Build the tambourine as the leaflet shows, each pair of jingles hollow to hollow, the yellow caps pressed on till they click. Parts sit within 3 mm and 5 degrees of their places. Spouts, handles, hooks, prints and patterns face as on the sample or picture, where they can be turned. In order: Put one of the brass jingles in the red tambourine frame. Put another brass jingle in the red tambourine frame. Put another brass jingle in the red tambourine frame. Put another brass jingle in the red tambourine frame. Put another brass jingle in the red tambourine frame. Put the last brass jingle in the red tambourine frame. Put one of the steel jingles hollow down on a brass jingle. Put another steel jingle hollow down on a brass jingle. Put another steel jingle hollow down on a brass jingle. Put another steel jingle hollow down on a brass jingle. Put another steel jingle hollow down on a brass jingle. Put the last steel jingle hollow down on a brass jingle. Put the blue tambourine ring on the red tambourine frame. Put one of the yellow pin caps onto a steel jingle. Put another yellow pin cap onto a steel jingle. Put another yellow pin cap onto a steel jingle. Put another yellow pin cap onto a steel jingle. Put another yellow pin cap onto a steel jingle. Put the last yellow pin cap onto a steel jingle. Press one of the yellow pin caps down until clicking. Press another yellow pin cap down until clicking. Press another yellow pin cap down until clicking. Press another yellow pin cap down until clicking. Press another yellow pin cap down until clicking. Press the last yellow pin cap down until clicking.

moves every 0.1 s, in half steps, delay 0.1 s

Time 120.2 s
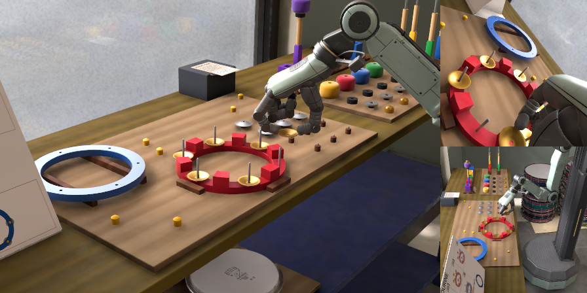C523 R535611531500600501400500506020t523529629i523583630m508554578r487551570e635600513

R477508456498496500500
R487508475
hold
hold
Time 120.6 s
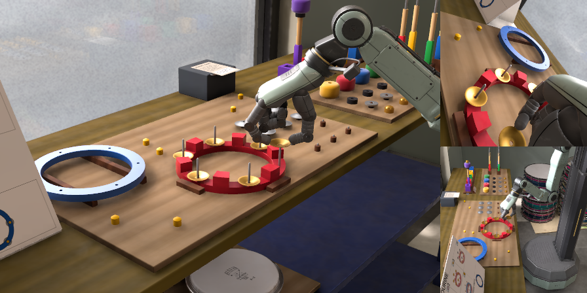C523 R531612523500600501400500502020t523529629i523583630m508554578r487551570e633599513

hold
R502506500498500500500
R502516500
R502530502
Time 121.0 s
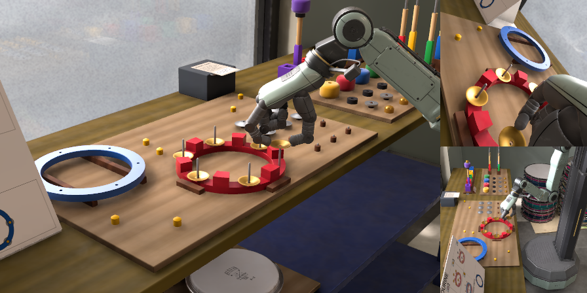C523 R531613523500600500400500502020t523529629i523583630m508554578r487551570e634599513

R500542502
R500544500
R500534498
R500518500
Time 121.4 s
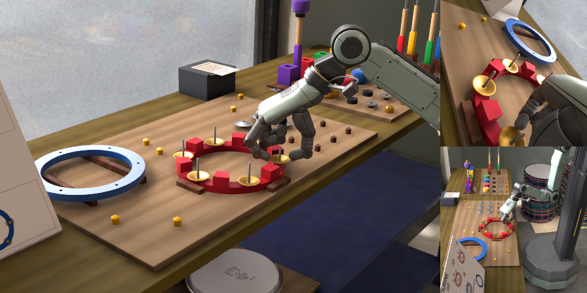C523 R531622523500600500400500502020t523529629i523583630m508554578r487551570e638600512

hold
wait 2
Rt500501500i500498500
R500502500t501500500i500499500
Rt500499500i500501500
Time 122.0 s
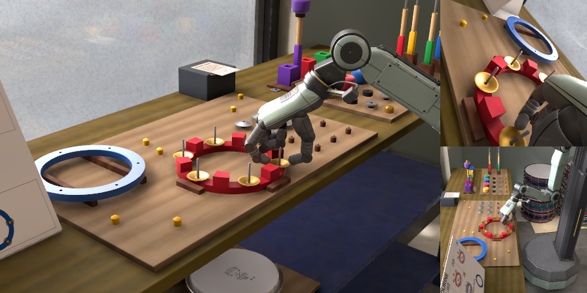C523 R531623524500600500400500502020t523529629i523583630m508554578r487551570e639600512

hold
Rt500498500i500502500
R500496500t500498500i500503500m500500501r500500501
R500480500t499495500i499505500m500499506r500498505
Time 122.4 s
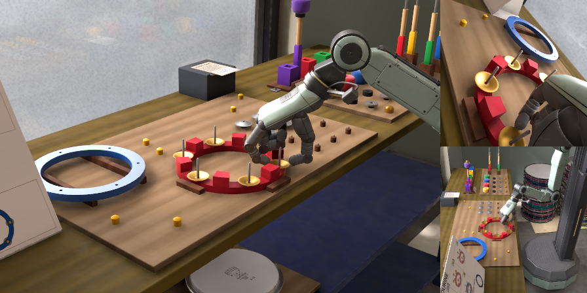C523 R531623524500600500400500502022t523528629i523584630m508554578r487551570e639600512

R500460500t499496500m500500507r500499506
R500434502m500500507r500499506
R499420512m500500505r500499504
R497446545m500499504r500499503
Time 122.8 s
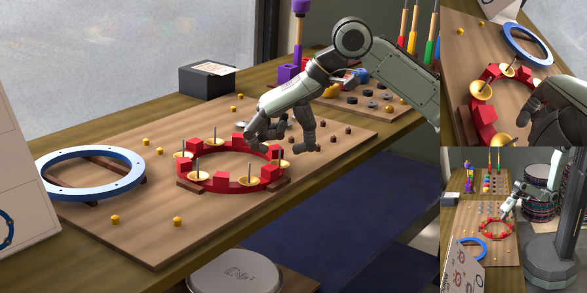C523 R531615524500600500400500502029t522523629i522589631m508553585r487550576e635600513

R495480579
R494508593m500500501
R495526595r500500501
R495532595
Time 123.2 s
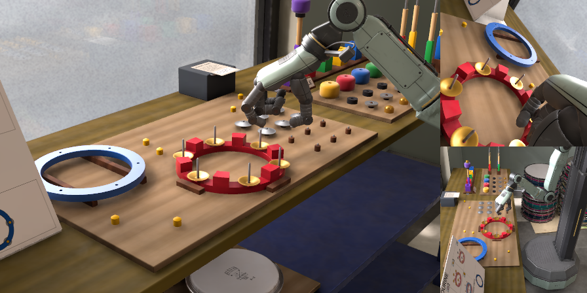C523 R530608538500600499400500502028t522523629i522589631m508552589r487549579e628599517

R494534593
R494532593
R496534591
R495536581
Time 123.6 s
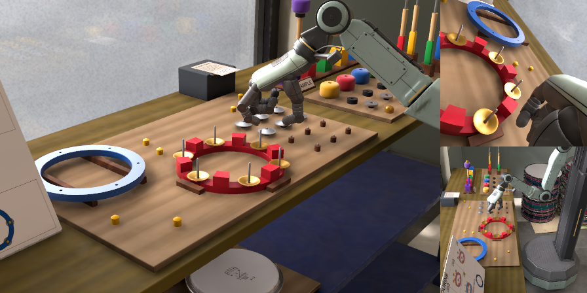C523 R529616559500600499400500502028t522523629i522589631m508552589r487549580e624598523

R495538567
R498536540
R499532512
R500518500
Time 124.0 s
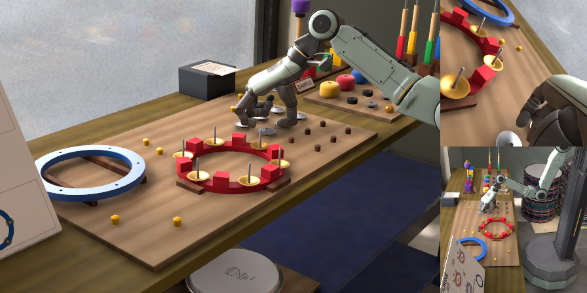C523 R529624574500600499400500502028t522523629i522589631m508552589r487549580e622596528

hold
hold
Rt500502500i500498500
Rt500505500i500495500
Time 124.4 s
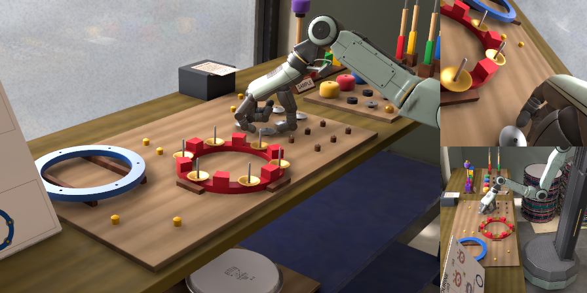C523 R529626574500600500400500502028t522523629i522589631m508552589r487549580e622597527

hold
Rt501504500i501495500
Rt501503500i501495500
Rt500499500i500499500
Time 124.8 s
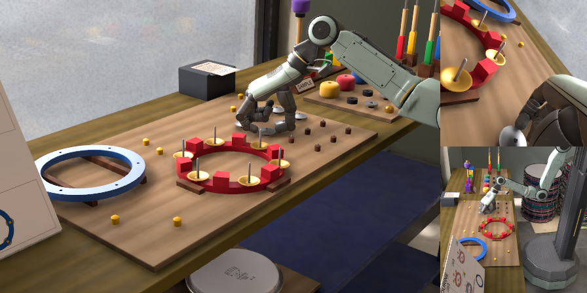C523 R529626574500600500400500502021t522528629i523583631m508552589r487549580e622597527

Rt500501499i500498499m500500498r500500498
Rt500502499i500498498m500500496r500500496
Rt500504499i501496499
R500494500m500500496r500500496
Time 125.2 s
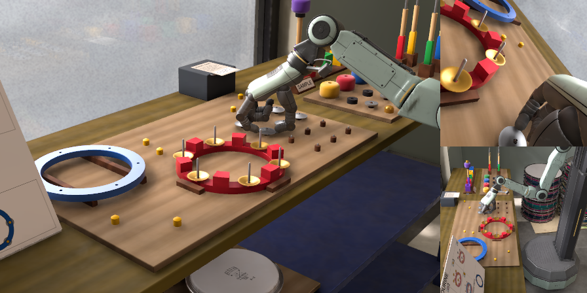C523 R529626574500600500400500502020t522528629i523582630m508553586r487549577e622597527

R500486500i500495499m500500496r500500497
R500474498i500496499m500500496r500500497
R499464492m500500496r500500497
R492456469500492500500m500500497r500501497
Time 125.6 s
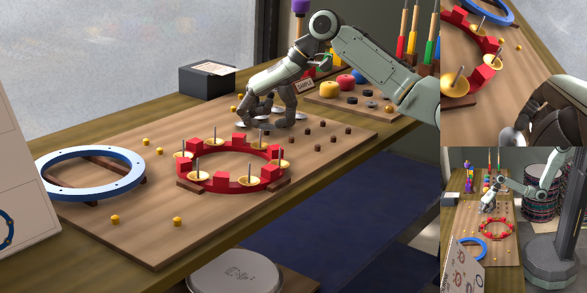C523 R529622573500600500400500502019t522529629i523582630m508553582r487549573e622596528

R488454443500482500500
R484458427500476500500
R483466423500472500500m500501499r500501499
R486476427500472500500
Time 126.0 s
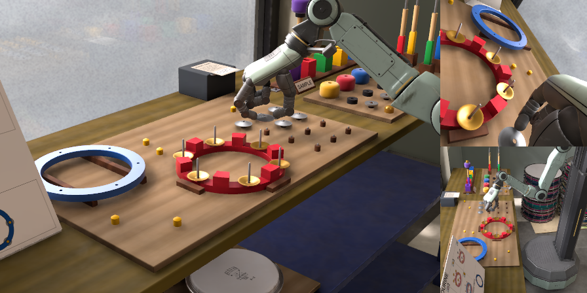C523 R526613560500600501401500488019t522529629i523582631m508553579r487550571e619596527

R487486435498478500500
R490504451498488500500
R494516466
R496514484
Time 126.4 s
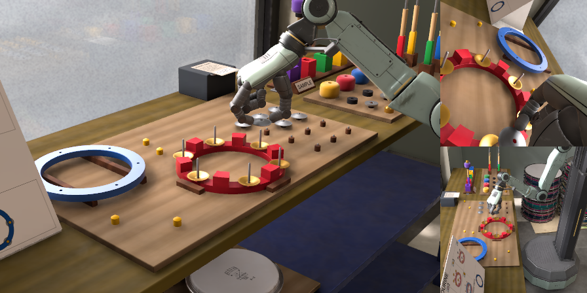C523 R523611548500600501403500475020t522529629i523582631m508554578r487551570e617596525

R498504496498500500500
hold
hold
R500510500
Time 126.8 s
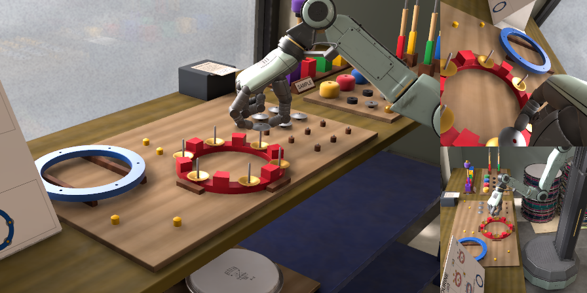C523 R523612546500600500403500475020t522529629i523582631m508554578r487551570e618596524

R502518500
R502526500
R500530500
R500532500
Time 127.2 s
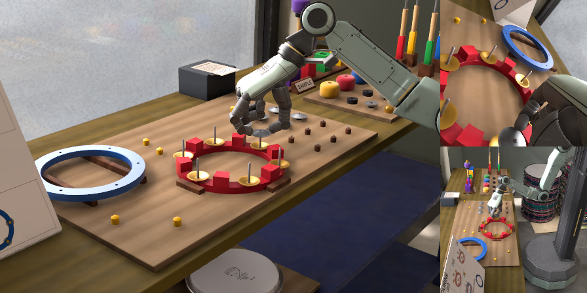C523 R523617547500600500403500475020t522529629i523582631m508554578r487551570e619597523

R500530500
R500520500
hold
hold
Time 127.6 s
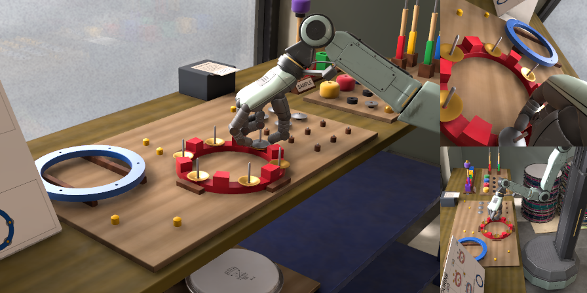C523 R523622546500600500403500475020t522529629i523582631m508554578r487551570e622597522

hold
Rt500501499i500498499
R500502500t501500500i500499500
Rt500499500i500501500
hold
Rt500498500i500502500
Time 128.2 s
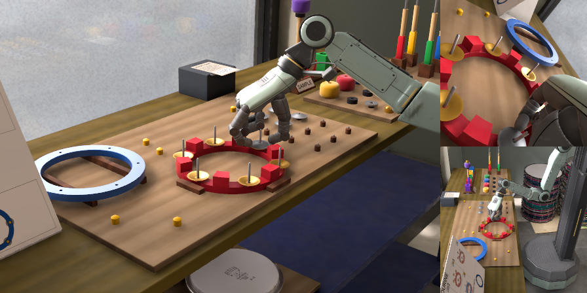C523 R523622546500600500403500475020t523529629i523582631m508554578r487551570e622597522

R500496500t500498500i500502500
R500480504t499495500i499506500m500500502r500499502
R500466514m500499506r500499505
R492466537500506500500m500500507r500499506
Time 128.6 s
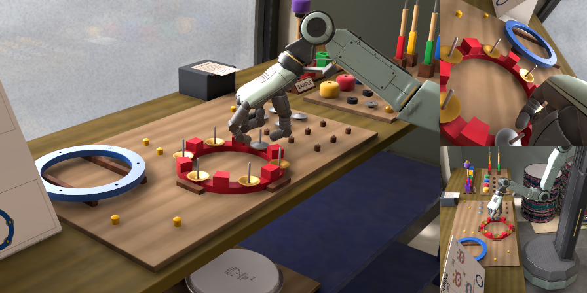C523 R523620547500600500403500475027t522525629i522587631m508553580r487550571e621597522

R488478558500512500500m500500507r500499506
R489492562500522500500m500500505r500499505
R489504560500530500500
R487510568502534500500
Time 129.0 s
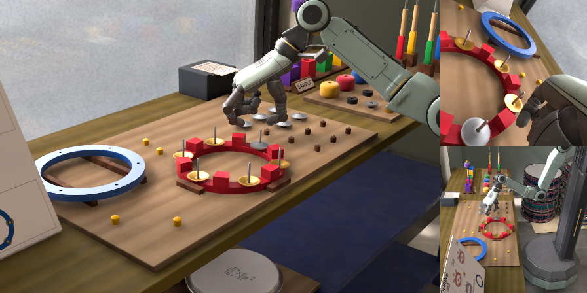C523 R521616559500600499401500487029t522523629i522589631m508553588r487548579e617595527

R485514578502536500500m500500501
R486516574500536500500
R489516564500532500500
R489518560502524500500
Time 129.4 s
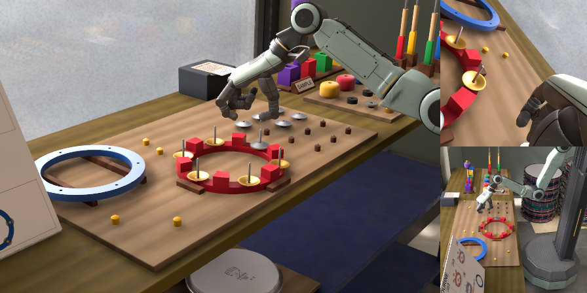C523 R518619575500600499401500514029t522523629i522589631m508553589r487548579e614594530

R488522556502514502500
R492528537502506502500
R498530514
R500520502
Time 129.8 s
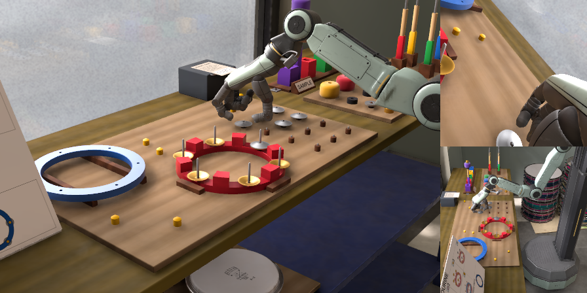C523 R516624585500600499403500523029t522523629i522589631m508553589r487548579e612593534

hold
R500500498
hold
Rt500501500i500498500
Rt501504500i501495500
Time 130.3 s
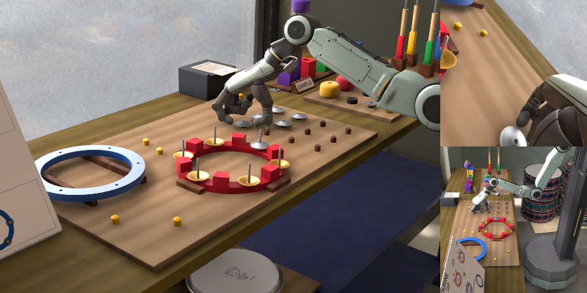C523 R516626585500600500403500523029t522523629i522589631m508553589r487548579e613593533

Ri501495500
Rt501505500i501495500
Rt500504500i501495500
Ri500498500
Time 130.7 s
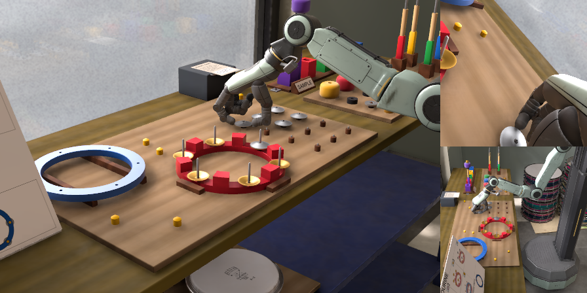C523 R516626585499600500403499523022t522527629i523584631m508553589r487548579e613593533

Rt500500499i500498499
Rt500501499i500496498m500500496r500500497
Rr500500496
R500496500t500503499i500496499m500500496
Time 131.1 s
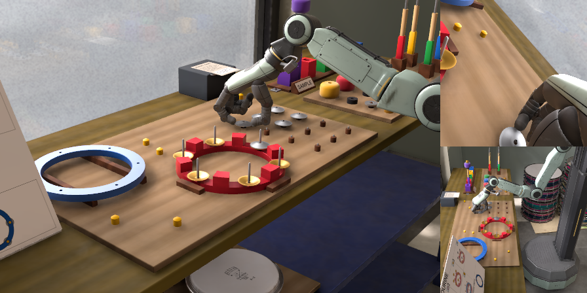C523 R516626585499600500403499523021t522528629i523582630m508553588r487548579e613593533

R500486500m500500496r500500497
R500472498t500503499m500500496r500500497
R497462492m500500496r500500497
R487462471500508500500i501495499m500500496r500501497
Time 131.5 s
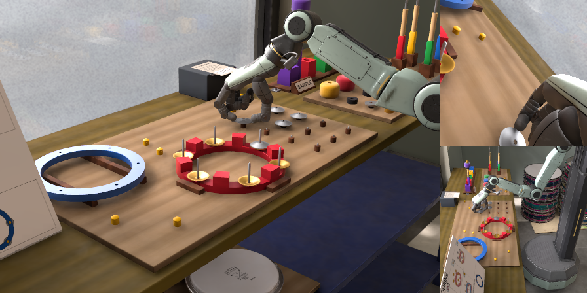C523 R516623585499600500403499523019t522529629i523582631m508553583r487548574e612593534

R474468447500518500500
R466474427500526498500
R463478422500530498500r499501498
R464482426500532500500
